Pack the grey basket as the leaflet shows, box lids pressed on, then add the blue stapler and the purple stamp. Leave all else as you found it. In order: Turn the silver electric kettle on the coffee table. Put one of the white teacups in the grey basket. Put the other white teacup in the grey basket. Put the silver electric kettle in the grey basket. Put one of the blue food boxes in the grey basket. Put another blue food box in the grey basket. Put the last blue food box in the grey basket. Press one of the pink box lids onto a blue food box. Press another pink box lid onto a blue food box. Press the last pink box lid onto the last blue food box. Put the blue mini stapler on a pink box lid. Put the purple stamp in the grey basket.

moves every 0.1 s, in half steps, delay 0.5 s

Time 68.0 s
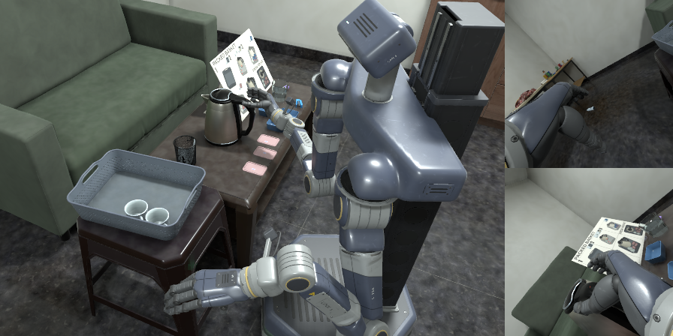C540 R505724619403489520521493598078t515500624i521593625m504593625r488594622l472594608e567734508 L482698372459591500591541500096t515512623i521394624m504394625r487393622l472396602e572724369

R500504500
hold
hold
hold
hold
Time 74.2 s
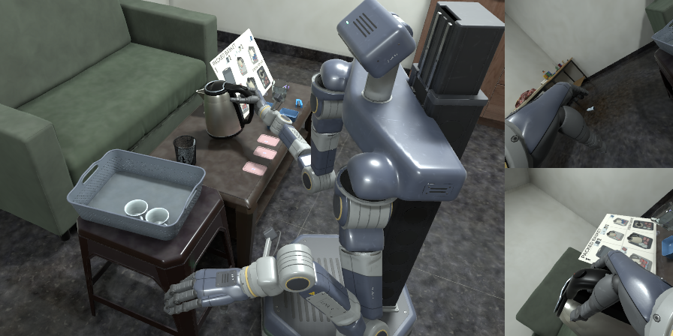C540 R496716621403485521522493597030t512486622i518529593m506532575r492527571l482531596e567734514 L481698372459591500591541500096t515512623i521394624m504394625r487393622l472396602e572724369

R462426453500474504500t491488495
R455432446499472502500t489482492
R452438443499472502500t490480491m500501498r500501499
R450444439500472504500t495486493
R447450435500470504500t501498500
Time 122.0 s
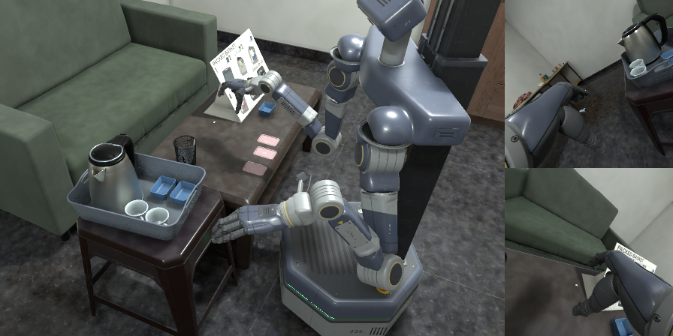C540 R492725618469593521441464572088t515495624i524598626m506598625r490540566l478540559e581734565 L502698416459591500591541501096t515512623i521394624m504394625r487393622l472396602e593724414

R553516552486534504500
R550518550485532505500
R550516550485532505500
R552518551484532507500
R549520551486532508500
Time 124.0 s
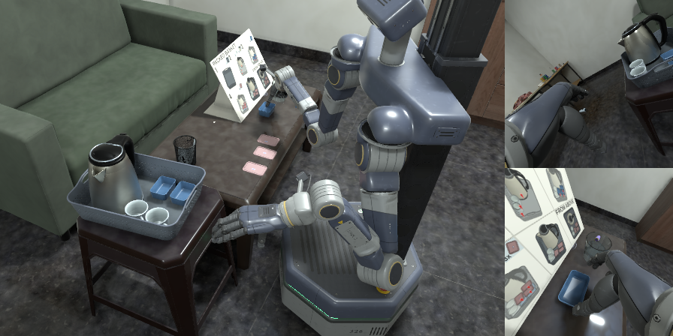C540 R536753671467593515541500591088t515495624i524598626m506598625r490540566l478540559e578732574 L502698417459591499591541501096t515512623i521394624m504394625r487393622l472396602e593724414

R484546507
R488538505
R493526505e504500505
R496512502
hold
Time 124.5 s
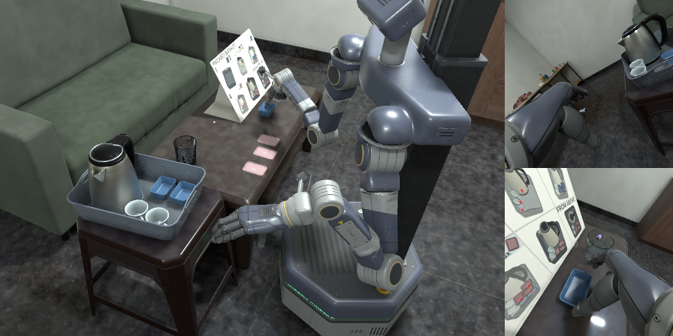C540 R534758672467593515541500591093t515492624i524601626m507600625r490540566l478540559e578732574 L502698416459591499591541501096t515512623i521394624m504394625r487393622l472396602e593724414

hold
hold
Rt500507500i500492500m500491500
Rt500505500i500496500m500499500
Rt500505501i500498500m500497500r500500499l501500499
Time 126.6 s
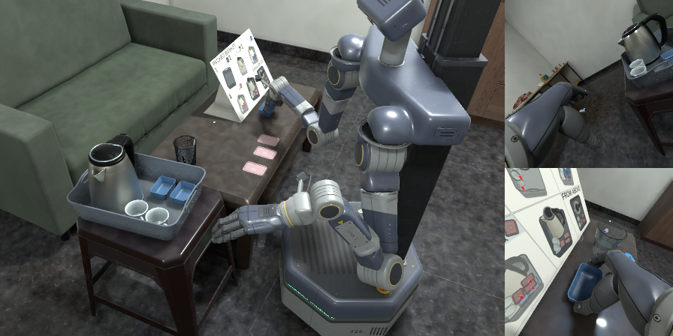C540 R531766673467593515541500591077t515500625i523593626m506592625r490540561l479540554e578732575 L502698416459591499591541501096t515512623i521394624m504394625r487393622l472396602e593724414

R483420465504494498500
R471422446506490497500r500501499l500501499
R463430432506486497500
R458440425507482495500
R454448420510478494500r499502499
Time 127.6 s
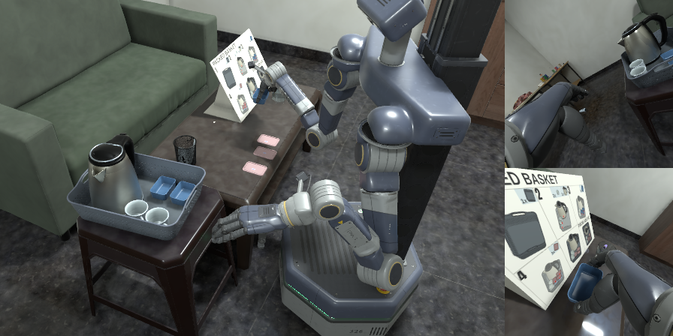C540 R520736653469593518526490596077t515500625i524593626m506592625r490542556l478542551e577733571 L502698416459591499591541501096t515512623i521394624m504394625r487393622l472396602e593724414

R448472414508476498500e494498506
R448472414507476500500
R449474415504476500500
R449476413500476500500
R451476412500476500500
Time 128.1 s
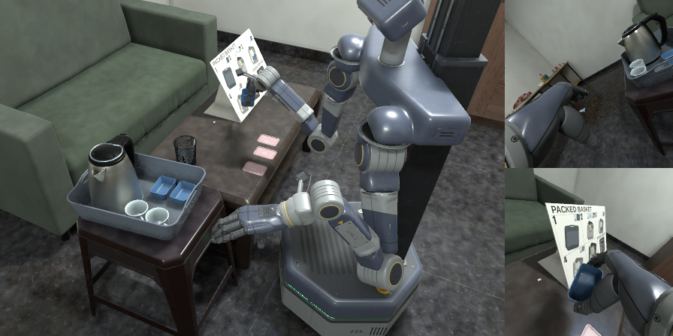C540 R505726629469592523505478597077t515500625i524593626m506592625r490543556l478542551e577733568 L502698416459591499591541501096t515512623i521394624m504394625r487393622l472396602e593724414

R452478410497474501500
R454480411496474502500
R457482411496476502500
R459484407497476501500
R459484407497474501500e459486507
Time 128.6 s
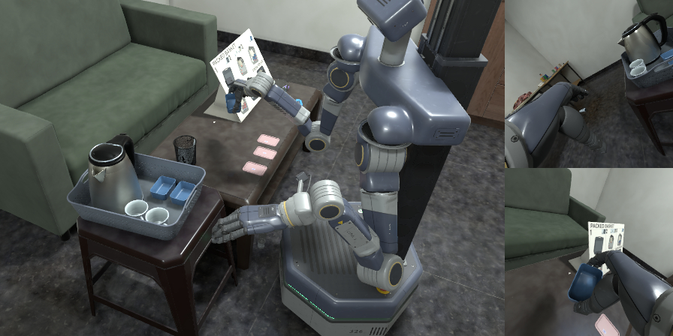C540 R490719604465592519482474595077t515500625i524593626m506592625r490543556l478542551e572732570 L502698416459591499591541501096t515512623i521394624m504394625r487393622l472396602e593724414

R462484406499474502500e460484505
R464486406498474503500
R465486404496474502500
R467488405496474500500
R468488403496476500500
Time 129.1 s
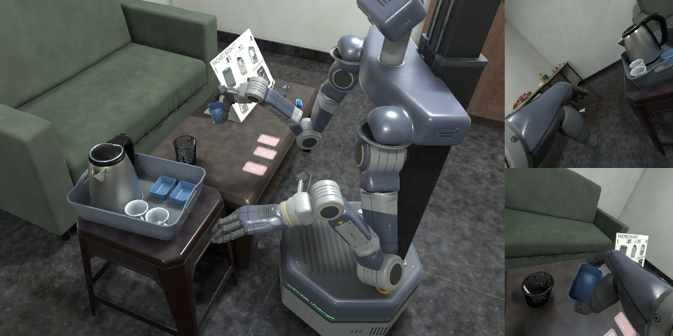C540 R478714578461592507460476589077t515500625i524593626m506592625r490543556l478542551e561729571 L502698416459591499591541501096t515512623i521394624m504394625r487393622l472396602e593724414

R468490403494474499500
R470492404492474498500
R470492404491474495500e455474481
R468494403491474495500e454470480
R468496403492472493500
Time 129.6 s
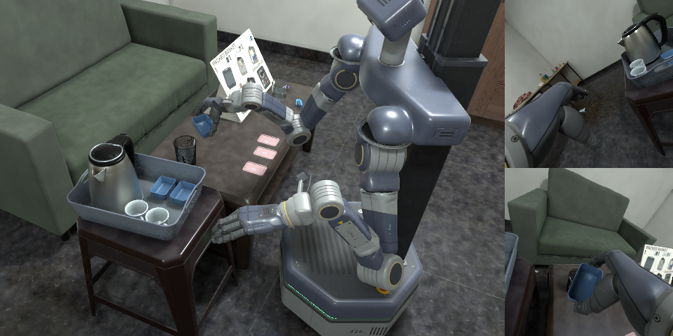C540 R468711550460591495440478577077t515500625i524593626m506592625r490543556l478542551e549724568 L502698416459591499591541501096t515512623i521394624m504394625r487393622l472396602e593724415

R468498403492472491500
R465498404492474491500
R464502406493474492500
R463506405493476492500
R463510407495482493500
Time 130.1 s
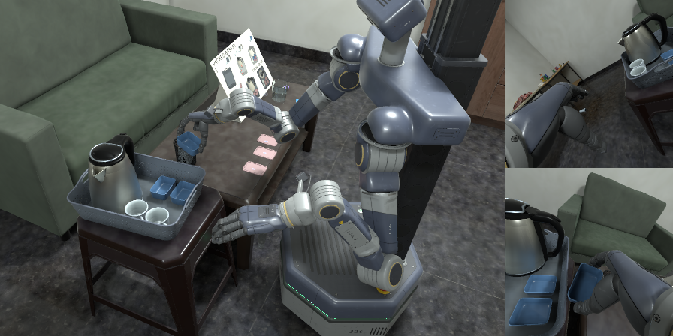C540 R459710522468593480422486560077t515500625i524593626m506592625r490543556l478542551e537716561 L502698416459591500591541501096t515512623i521394624m504394625r487393622l472396602e593724414

R465518413497486494500
R470526432498490496500
R480530459498496499500
R489524480
R497510494
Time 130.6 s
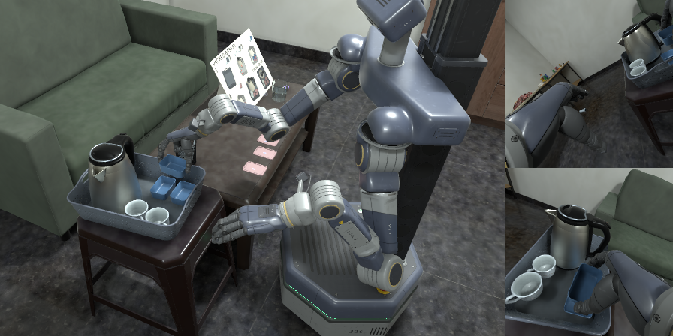C540 R449711494483593469409497542077t515500625i524593626m506592625r490543556l478542551e527706549 L502698416459591499591541501096t515512623i521394624m504394625r487393622l472396602e593724414

hold
R501500503
hold
R501512503e499500506
R502532501
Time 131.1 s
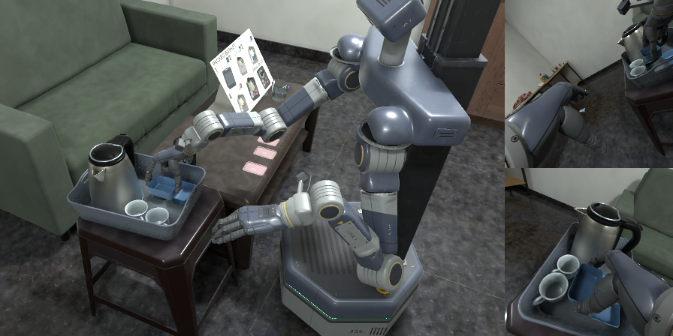C540 R445718483487594467407500538077t515500625i524593626m506592625r490543556l478542551e526702543 L502698416459591500591541501096t515512623i521394624m504394625r487393622l472396602e593724414

R502554501
R500568500
R500566500
R502556501
R503544502
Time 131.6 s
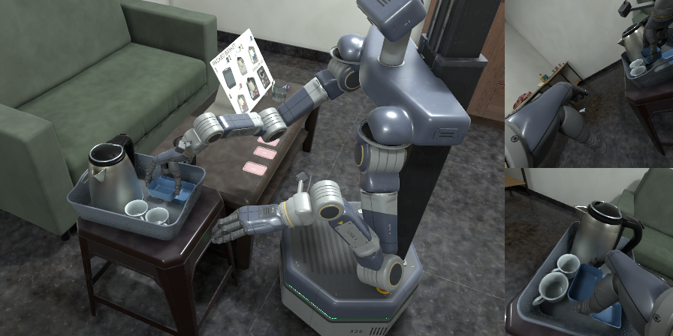C540 R444721483486593467407500538077t515500625i524593626m506592625r490543556l478542551e526703544 L502698416459591500591541501096t515512623i521394624m504394625r487393622l472396602e593724414

R502530501
R502520501
R502508501500502500500
hold
hold
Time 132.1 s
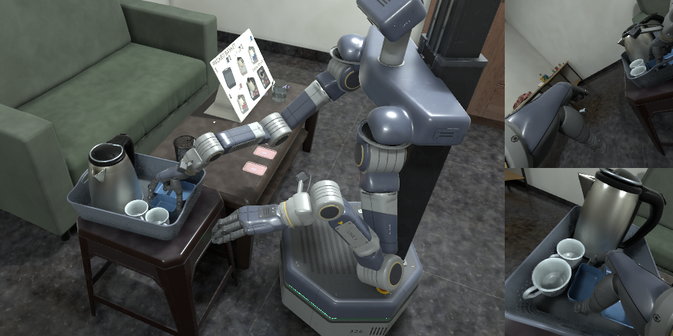C540 R444738483486593467407500538077t515500625i524593626m506592625r490543556l478542551e531709544 L502698416459591500591541501096t515512623i521394624m504394625r487393622l472396602e593724415

Rt501509501i500496500m499495500
Rt500503500i500499500m500498500
Rt500499500i500501500m500501500
Rt500498500i500502500m500502500
Rt500497500i500503500m500503500
hold
Rt500499500m500504500r500499502l500499501
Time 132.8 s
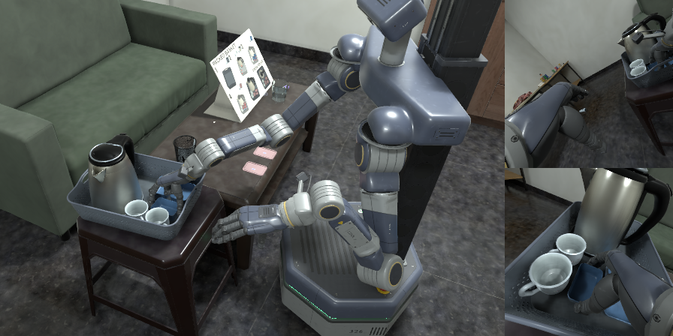C540 R444740483486593467408499538078t515500625i524593626m506592625r490543556l478542551e531709544 L502698416459591500591541501096t515512623i521394624m504394625r487393622l472396602e593724415

Rt500499500i500501500r500498504l500499503
Ri500502500r501497505l501498506
Rr500499506l500500504
Rl500500502
Rr500500504l500500502
Rr500500502
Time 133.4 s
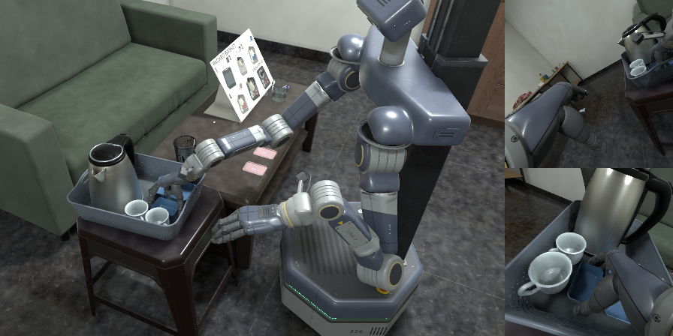C540 R445741483486593467408500538085t515496624i524596626m507597625r490542557l478541551e531709544 L502698416459591500591541501096t515512623i521394624m504394625r487393622l472396602e593724414

R501494503r500500502
R499476506r500500502l500500502
R497452512
R500430516502500501500l501500501
R510416519504500505500l501500501e482484511
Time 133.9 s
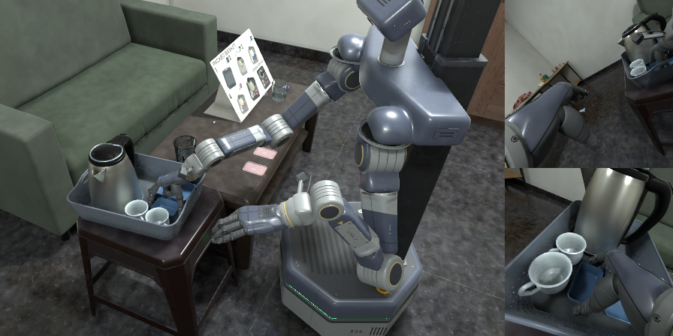C540 R445741483486593467408500538088t515495624i524598626m507598625r490541564l478540556e531709544 L502698416459591500591541501096t515512623i521394624m504394625r487393622l472396602e593724414

R532418525508502509500
R555428529514504512500l500499501
R567442532515504513500
R571452534514502512500
R560466528511502509500
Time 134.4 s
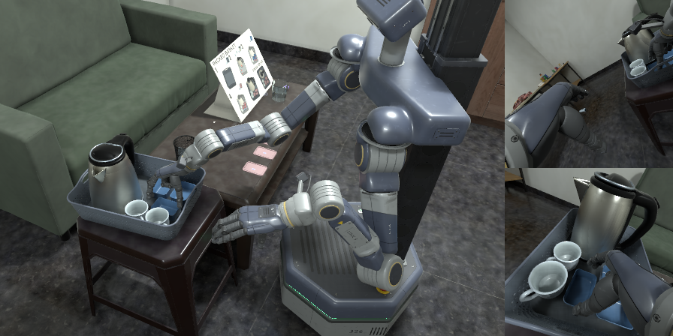C540 R444729485485594468408499539088t515495624i524598626m507598625r490540566l478540559e528707546 L502698416459591500591541501096t515512623i521394624m504394625r487393622l472396602e593724414

R544476520509502505500
R524488511
hold
R502500501
hold
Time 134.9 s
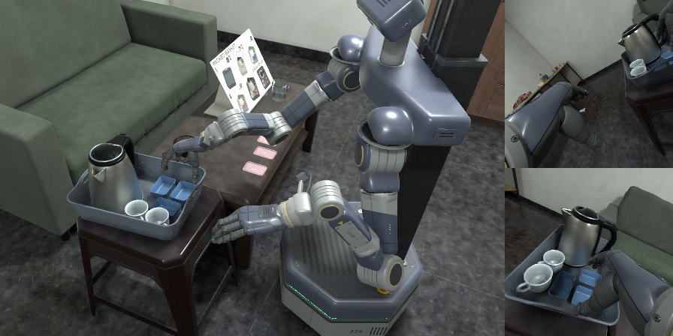C540 R459711494473594479410483540088t515495624i524598626m507598625r490540566l478539560e532711550 L502698416459591500591541501096t515512623i521394624m504394625r487393622l472396602e593724414

hold
Re508506491
Re520514477
Re525518468
Re525518468
Re525516468
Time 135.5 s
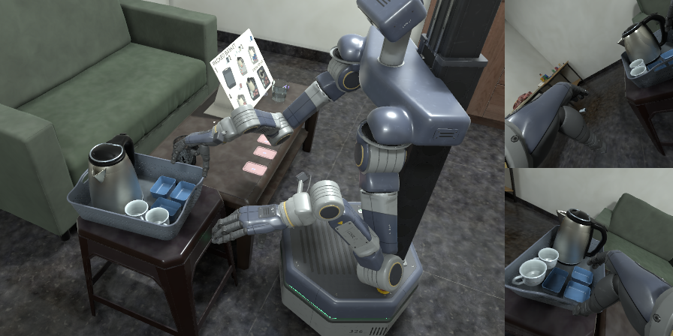C540 R463709496472594482410481540088t515495624i524598626m507598625r490540566l478539560e532712551 L502698416459591500591541501096t515512623i521394624m504394625r487393622l472396602e593724414

hold
Re509504492
hold
hold
hold
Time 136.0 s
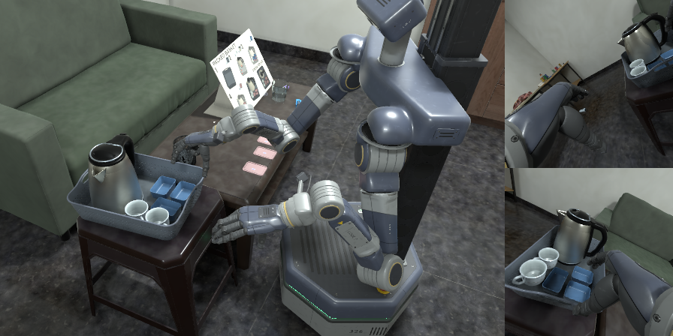C540 R463709496472594482410481540088t515495624i524598626m507598625r490540566l478539560e539716543 L502698416459591500591541501096t515512623i521394624m504394625r487393622l472396602e593724414

R511502525t500508500i499493500m500492500
R522506550499504502500t500512500i499489500m500488500
R528512572499512502500i500489500
R529514590502520501500t500503500i500499500m500498500r500500499
R524516599499528502500t500501500i500499500m500499500
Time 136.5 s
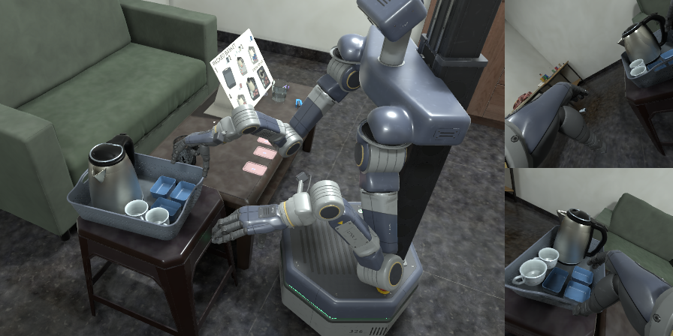C540 R463709496472594482410481540088t515495624i524598626m507598625r490540566l478539560e540716542 L502698416459591500591541501096t515512623i521394624m504394625r487393622l472396602e593724415

R518516601498532503500t500502500m500498500
R513516602496532502500t500507500i500496500m500495500r500500498l501500498
R507516603496532502500t500500499i500501500m500499500r500500501l501500500
R507518603496532502500t500504500i500498500m500498500r500499500l500500499
R510518603494532503500t500497500i500500499m500502500r500500501l500500501
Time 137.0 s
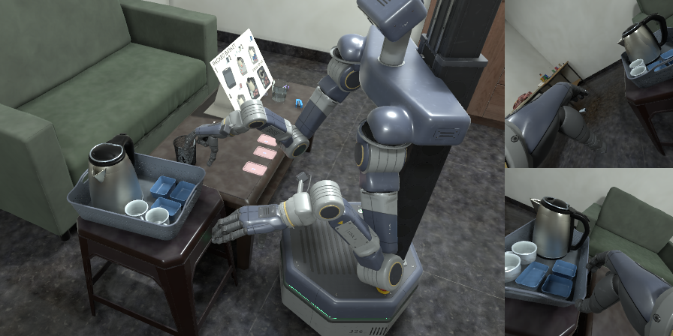C540 R470713516468594486417480553068t515506625i524589626m507588625r490540566l478539560e549724550 L502698416459591500591541501096t515512623i521394624m504394625r487393622l472396602e593724415

R513518602495532501500
R516520601496532500500
R522522598497534498500
R530522596498534499500
R540524590499534497500i500500501
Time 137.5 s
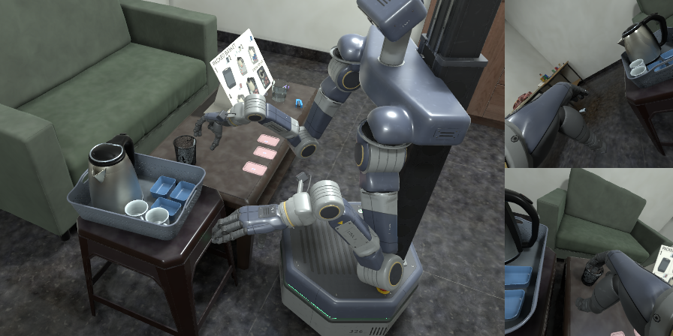C540 R472718545462592492438481576061t515510624i523586626m507585625r490540566l479539559e559729556 L502698416459591500591541501096t515512623i521394624m504394625r487393622l472396602e593724415

R551524585498536496500
R560524581499536497500
R566526573499534497500
R573528565499534495500
R578530561499534490500
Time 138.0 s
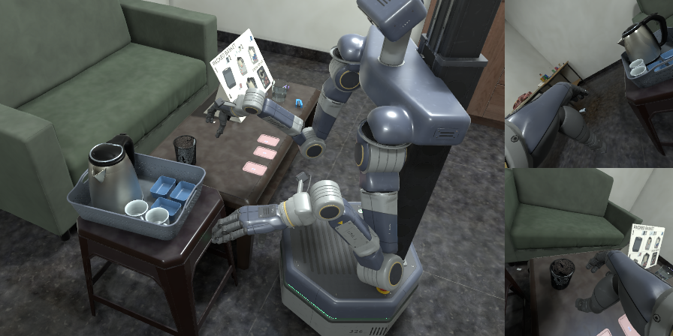C540 R479724573463593502465484592064t515507624i524587625m507586625r490540566l479539560e567732558 L502698416459591500591541501096t515512623i521394624m504394625r487393622l472396602e593724415

R577530558496532486500
R576530556493532484500
R574532552491530483500
R571534550489528482500
R566536550488528481500
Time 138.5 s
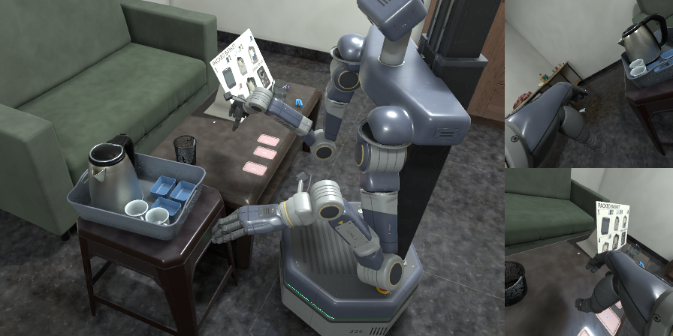C540 R498732593469594512497487599064t515507624i524587626m507586625r490540566l479539560e578734558 L502698416459591500591541501096t515512623i521394624m504394625r487393622l472396602e593724415

R563540550485528482500
R558552552486526485500
R549560551487522486500
R535558536492514491500
R517548519
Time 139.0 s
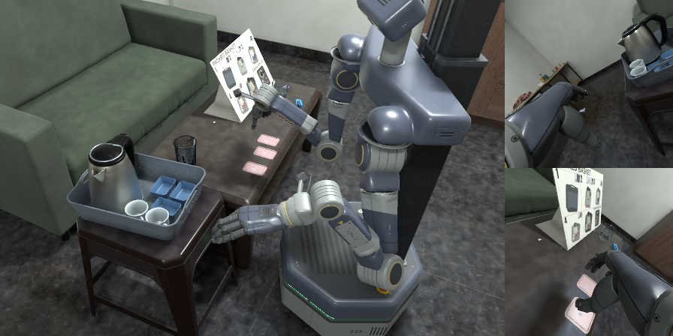C540 R519741608488599509524494597064t515507624i524587626m507586625r490540566l479539560e582734558 L502698416459591500591541501096t515512623i521394624m504394625r487393622l472396602e593724415

R508528507500502500500
hold
R500500500500500500500
hold
R500502500
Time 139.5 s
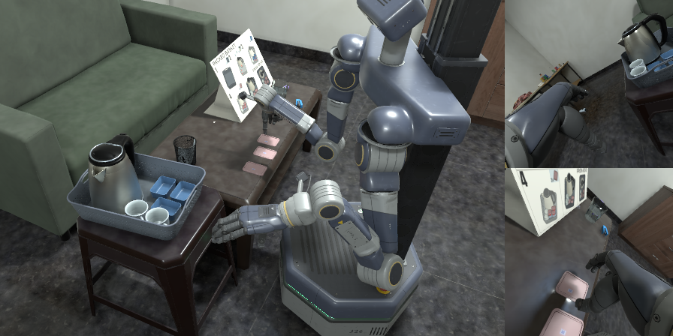C540 R531756618499600500539500592064t515507624i524587626m507586625r490540566l479539560e584734557 L502698416459591500591541501096t515512623i521394624m504394625r487393622l472396602e593724415

R500516500
R500532500
R502540501
R502544501
R500538500
R500526500
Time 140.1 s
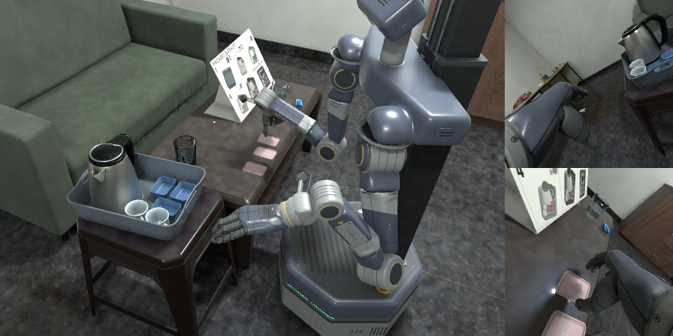C540 R531759618499600500540500592064t515507624i524587626m507586625r490540566l479539560e585734557 L502698416459591500591541501096t515512623i521394624m504394625r487393622l472396602e593724415

R502514501
hold
hold
R501504498t500504500i500497500m500496501
Rt500512500i500490500m500488501
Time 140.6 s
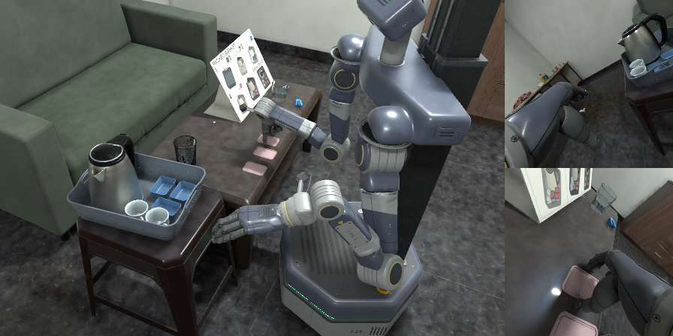C540 R531770619499600500540500592064t515507624i524586626m507586625r490540566l479539560e588734556 L502698416459591500591541501096t515512623i521394624m504394625r487393622l472396602e593724415

Rm500488500
Rt500511500i500489500m500488500
Rt500504499i500498499m500498499
Rt501509499i500497499m500497499r500500498l500501498
Rt501510498m500496498r500500497l501500497
Rt501511499i500496500
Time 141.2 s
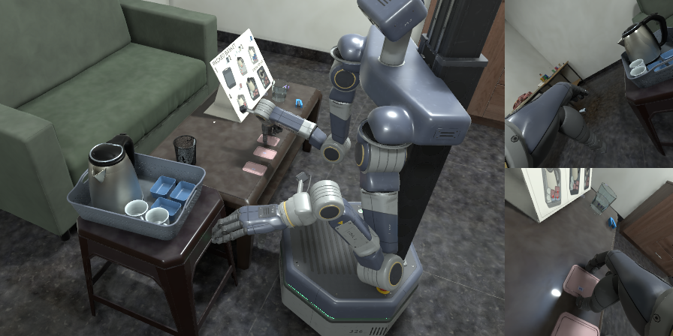C540 R531769619500600501540499592049t515515625i523579626m506579626r490540566l479539560e588734556 L502698416459591500591541501096t515512623i521394624m504394625r487393622l472396602e593724415

Rt501512498m500494499r500500497l501500498
Rt501513498i500496500r500500497l500500498
Rt501514498i499495499m499493499l500500498
R502502501t501515497i499494499m499492498r500500497l500500498
R502486501t501517497l500501498
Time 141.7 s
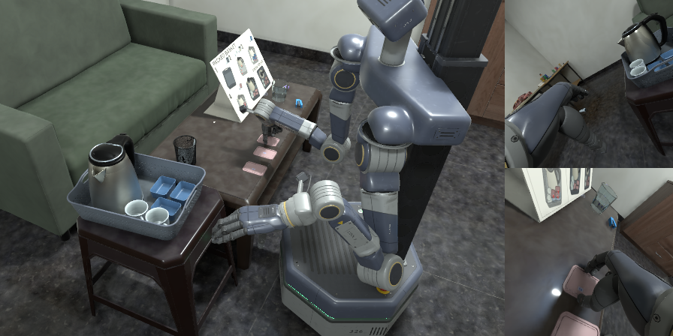C540 R531770618499600500540500592046t515516624i524576625m507578625r490540563l479539557e588734556 L502698416459591500591541501096t515512623i521394624m504394625r487393622l472396602e593724415

R501462498
R492434493502496501500t502519497i500493499m500490498r500501498l500501498
R480418482502490504500
R465416468505482507500
R451422458510476510500t502519496i499492499r500501498l500501499
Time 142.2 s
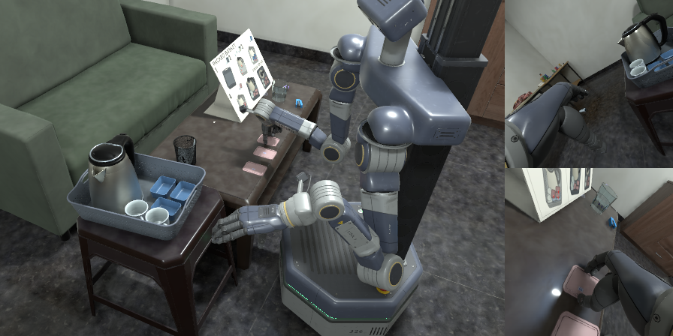C540 R531769618500600500540500592046t514517624i523576625m506578625r490540560l479540554e587734556 L502698416460591499591540501096t515512623i521394624m504394625r487393622l472396602e593724414

R443434451512472511500
R439444449511468513500
R434450450512468516500r499501499l500501499
R430456448511468518500
R428460445509468517500
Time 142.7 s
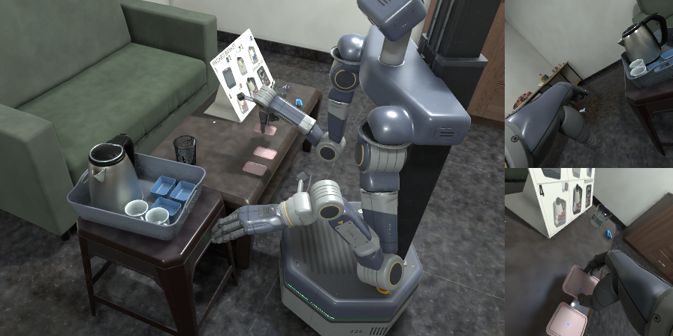C540 R523748612494600505528497596046t514517624i524576625m507579625r490541557l478541552e583734557 L502698416459591499591541501096t515512623i521394624m504394625r487393622l472396602e593724414

R427462442505466515500
R427464439505466512500
R426466436504466509500e457494510
R426468432502464504500
R429470431502464504500
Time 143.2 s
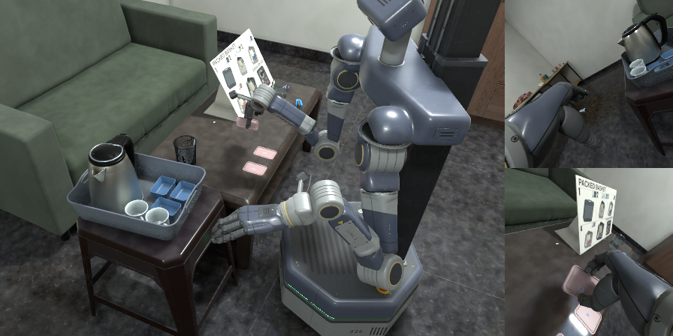C540 R503734597477597511499488599045t514517624i523576625m506579625r490542556l478542551e579734558 L502698416459591499591541501096t515512623i521394624m504394625r487393622l472396602e593724414

R433472424502464504500
R438474420502466504500
R442476416503466502500
R445478415503466502500
R447480412504466498500
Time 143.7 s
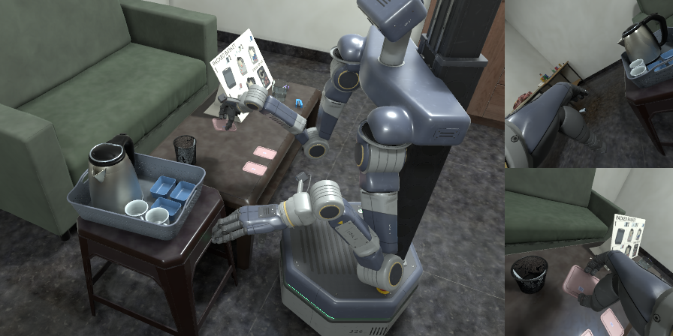C540 R482725578468595505467484593045t514517624i523576625m506579625r490542556l478542551e567732560 L502698416459591500591541501096t515512623i521394624m504394625r487393622l472396602e593724414

R449482408505466491500
R451484409505466487500
R453486413506468485500
R454490416507468483500
R454492416507470481500
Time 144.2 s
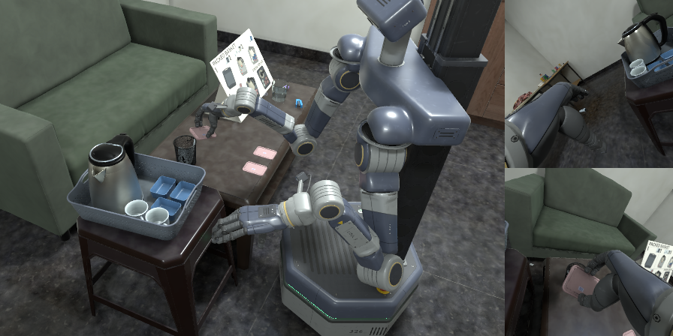C540 R465718554468595498438481576045t514517624i523576625m506579625r490542556l478542551e553727557 L502698416459591499591541501096t515512623i521394624m504394625r487393622l472396602e593724414

R453494417507470481500
R450498418506470482500
R447506419505474484500
R449514424503480488500
R462524446501490494500
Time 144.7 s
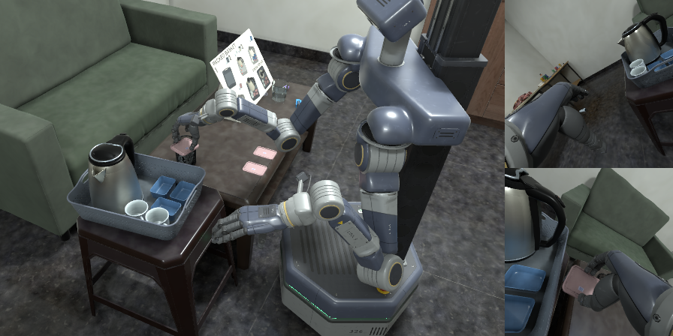C540 R452716529485599497415488552045t514517624i523576625m506579625r490542556l478542551e536715550 L502698416459591499591541501096t515512623i521394624m504394625r487393622l472396602e593724414

R476528470499496497500
R488520489
hold
hold
hold
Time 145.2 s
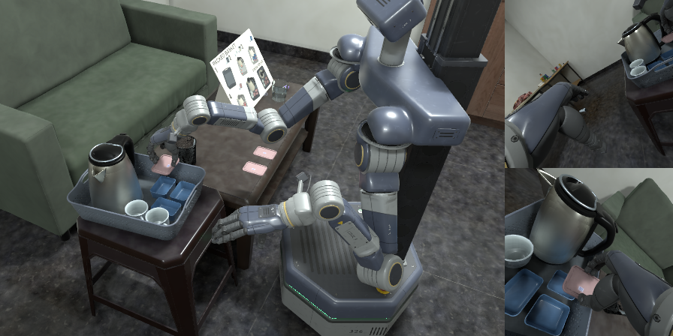C540 R439719508499600500406499533045t514517624i523576625m506579625r490542556l478542551e525700539 L502698416459591500591541501096t515512623i521394624m504394625r487393622l472396602e593724414

hold
hold
R502498504
hold
hold
hold
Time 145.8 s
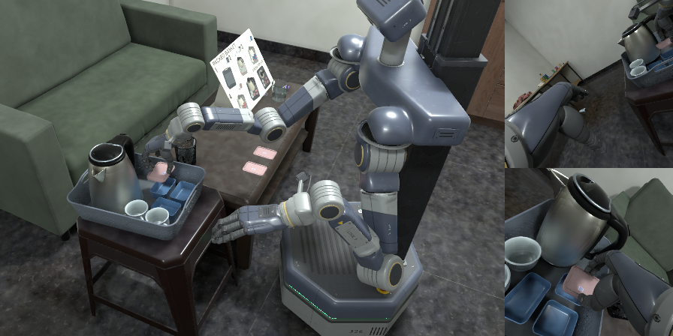C540 R438721507500600499405500532045t514517624i523576625m506579625r490542556l478542551e525699539 L502698416459591500591541501096t515512623i521394624m504394625r487393622l472396602e593724414

R503518499500502500500
R502538497500506500500
R502546497
R503542499
R503536502
R501526503
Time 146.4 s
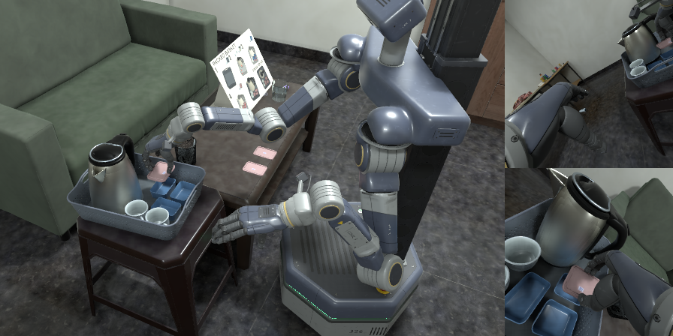C540 R438723507500600499406500533045t514517624i523576625m506579625r490542556l478542551e525700539 L502698416459591500591541501096t515512623i521394624m504394625r487393622l472396602e593724414

R500516500
R502510501
R502510501
R501514503
R502522501
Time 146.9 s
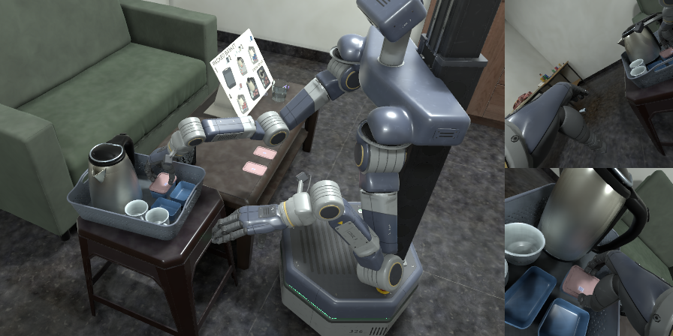C540 R438734506500600500406500535045t514517624i523576625m506579625r490542556l478542551e528703539 L502698416459591500591541501096t515512623i521394624m504394625r487393622l472396602e593724414

R503530502
R503538502
R503544502
R505552503
R505558503
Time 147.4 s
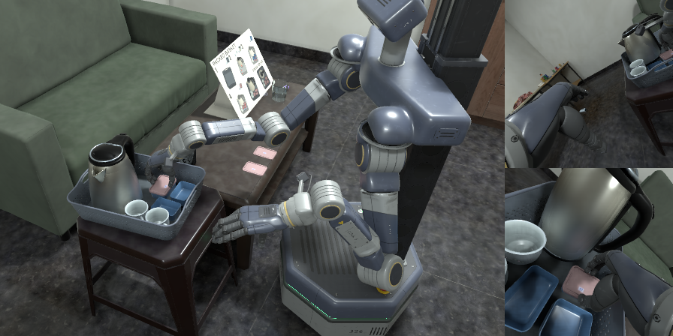C540 R438735506498600500406499535046t513516624i523575625m506578625r490542556l478542551e528704539 L502698416459591500591541501096t515512623i521394624m504394625r487393622l472396602e593724414

R507560504
R508558502
R508544502
R508528502
R507510504
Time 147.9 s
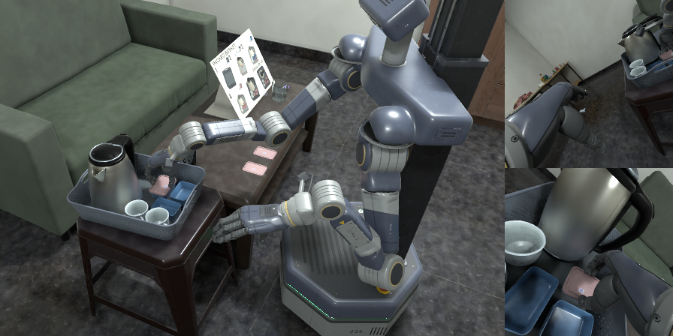C540 R437736506497600499406498535046t512515624i523574625m506577624r490542556l478542551e528704539 L503698416459591500591541501096t515512623i521394624m504394625r487393622l472396602e593724415

R508494502
R506482501
R503474502
R502472501
R501476503
R502484501
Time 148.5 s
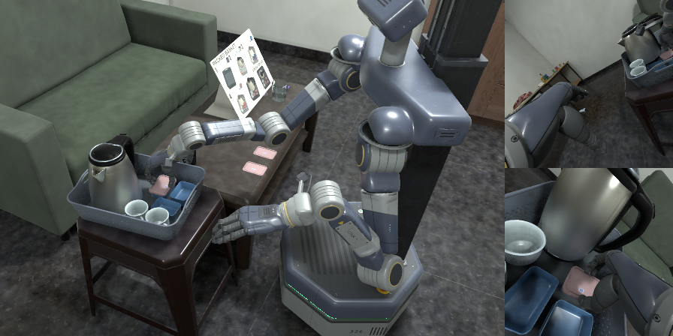C540 R438735506499600500406499535046t513516624i523575625m506578625r490542556l478542551e528704539 L502698416460591500591540501096t515512623i521394624m504394625r487393622l472396602e592724414

hold
hold
hold
R501510503
R501522503
